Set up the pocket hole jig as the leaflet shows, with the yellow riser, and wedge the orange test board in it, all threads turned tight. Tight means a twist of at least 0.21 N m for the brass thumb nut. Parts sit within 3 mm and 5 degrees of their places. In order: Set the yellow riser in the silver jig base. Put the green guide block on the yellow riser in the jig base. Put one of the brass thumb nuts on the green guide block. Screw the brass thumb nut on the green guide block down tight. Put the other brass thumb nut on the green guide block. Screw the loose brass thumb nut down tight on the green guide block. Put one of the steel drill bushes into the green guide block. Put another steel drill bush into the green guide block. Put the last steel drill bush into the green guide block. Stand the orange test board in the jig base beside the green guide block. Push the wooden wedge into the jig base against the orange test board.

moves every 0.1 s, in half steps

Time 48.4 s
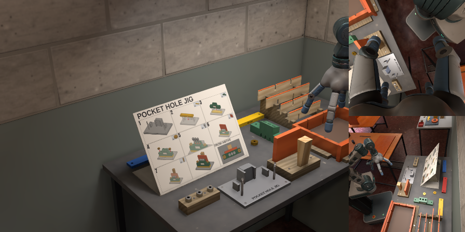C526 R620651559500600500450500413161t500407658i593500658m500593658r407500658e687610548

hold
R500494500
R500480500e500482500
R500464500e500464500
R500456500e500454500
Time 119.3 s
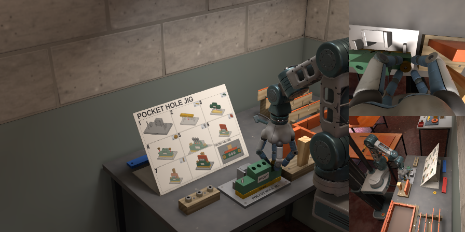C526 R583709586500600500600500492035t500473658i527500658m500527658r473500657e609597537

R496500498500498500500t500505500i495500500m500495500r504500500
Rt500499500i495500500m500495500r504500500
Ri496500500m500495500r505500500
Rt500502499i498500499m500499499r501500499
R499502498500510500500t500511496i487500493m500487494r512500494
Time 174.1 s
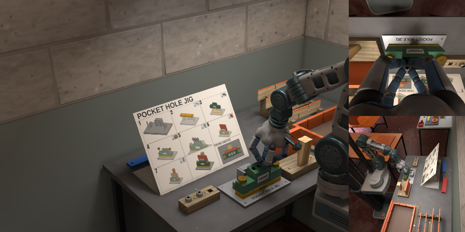C526 R572701577485597521403482514016t500483656i518500656m500518656r483500656e621598518

hold
hold
Rt500507497i488500494m500489495r512500494
R500496500t500502499i496500498m500496498r504500498
R502486496t500499500i501500500m500501500r499500500e503498485
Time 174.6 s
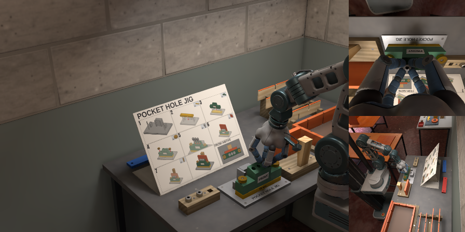C526 R572701577485597521403482514017t500483656i518500656m500518656r483500656e621598519

R502474493t500497500i503500500m500503500r497500500e506496479
R489468483499500498500t500496500i503500500m500504500r496500500
R465472477495500497500m500503500
R432486468491500495500t500497500i504500500r496500500
R406496458488500492500t500497501m500502501r497500501
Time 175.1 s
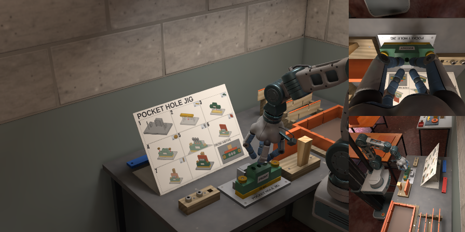C526 R565695572487598518402484515026t500478656i522500657m500522656r478500656e620597518

R389512459487500490500i503500501m500502501r497500501
R383524464488500492500t500498501m500503501
R382534467489500493500
R384540469489500493500
R386546472488500495500r499500500
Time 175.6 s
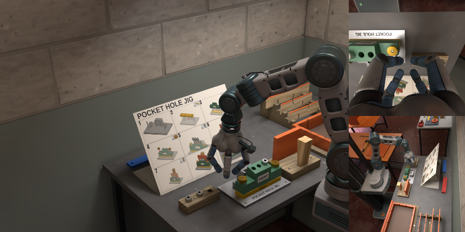C526 R535701562496600508401495516031t500475657i525500658m500525657r475500657e595602531

R393550474489500496500t500499500
R413552479490500498500
R436548485493500498500
R465542495
R488534502
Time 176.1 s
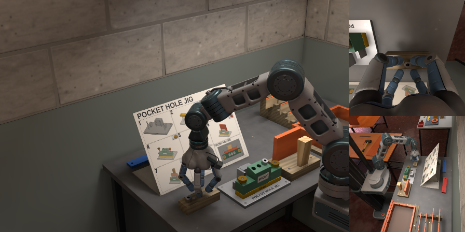C526 R515714556501600501401501517032t500474657i525500658m500525657r475500657e574613537

R501518502
R501506502
hold
hold
Rt500505500i495500500m500495500r505500500
Rt500510500m500490500r510500500
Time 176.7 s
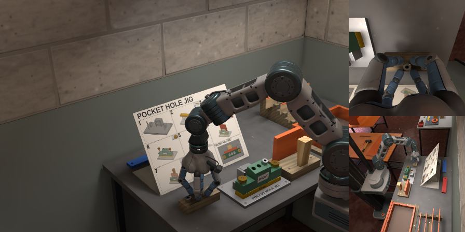C526 R515717556500600500401500516031t500475657i524500658m500525657r475500657e573614538

Rt500507500i495500500m500495500r505500500
Rt500505500i495500500m500495500r505500500
Rt500501500i497500500m500499500r501500500
Rt500505498i493500497m500492497r507500497
Rt500509495i487500492m500485492r514500493
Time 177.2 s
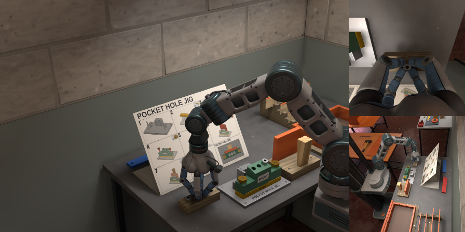C526 R515717556500600500401500516018t500482658i519500658m500519658r482500657e573613538

Rt500512493i482500489m500480489r518500490
R501496502i483500491
R501480502m500482490r516500491
R501464502i484500492
R506456501t500510495
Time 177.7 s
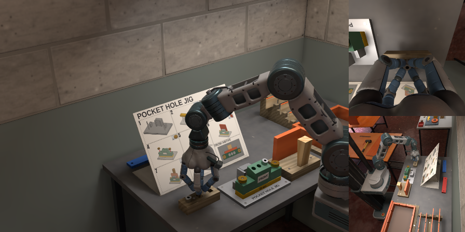C526 R515713557500600500401500516016t500483656i518500657m500518657r484500656e575612537

R514454501501500502500
R543454508505498503500e553472477
R575450513508498506500
R604444516512500508500
R619442522515500509500
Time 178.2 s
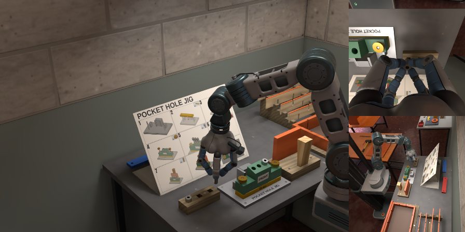C526 R532698560494600507401493516016t500483656i518500657m500518657r484500656e592603531

R626444524516500510500
R626450524516500510500
R617468526515500509500
R600490527512500505500
R565508522507500502500
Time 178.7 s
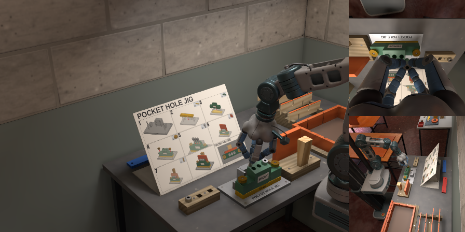C526 R561690567484597520403482514016t500483656i518500657m500518657r484500656e623597516

R531514516503500500500
R509512508
R503504503502502499500
R502500499
hold
